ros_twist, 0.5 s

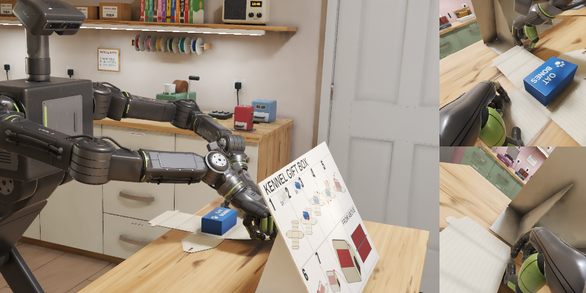R 684 18 20, 22 -1 -98, 98 0 22, 2, tips 18 34 107, 19 57 109, 6 45 63, -10 41 57, -22 41 52. L 529 195 0, -14 -35 -93, -94 35 1, 31, tips 15 -15 107, 16 -79 108, 6 -44 74, -10 -40 66, -21 -39 59. Base. Camera 1065 -1198 529, -38 90 -22, 92 40 3

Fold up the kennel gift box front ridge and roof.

right_twist: {linear: {x: -0.035, y: 0.003, z: 0.083}, angular: {x: 0.00, y: -0.67, z: 0.00}}
right_gripper: {position: 0.000}
right_thumb: {thumb_x: 0.000, thumb_y: 0.000, thumb_z: 0.000}
right_index: {index_x: 0.000, index_y: 0.000, index_z: 0.000}
right_middle: {middle_x: 0.000, middle_y: 0.000, middle_z: 0.000}
right_ring: {ring_x: 0.001, ring_y: 0.003, ring_z: -0.001}
right_little: {little_x: -0.001, little_y: 0.002, little_z: -0.002}
left_twist: {linear: {x: 0.000, y: -0.001, z: 0.000}, angular: {x: 0.00, y: 0.00, z: 0.00}}
left_gripper: {position: 0.034}
left_thumb: {thumb_x: 0.001, thumb_y: 0.002, thumb_z: 0.002}
left_index: {index_x: 0.000, index_y: 0.000, index_z: 0.000}
left_middle: {middle_x: 0.000, middle_y: 0.000, middle_z: 0.000}
left_ring: {ring_x: 0.000, ring_y: 0.000, ring_z: 0.000}
left_little: {little_x: 0.000, little_y: 0.000, little_z: 0.000}
cmd_vel: {linear: {x: 0.000, y: 0.000}, angular: {z: 0.000}}
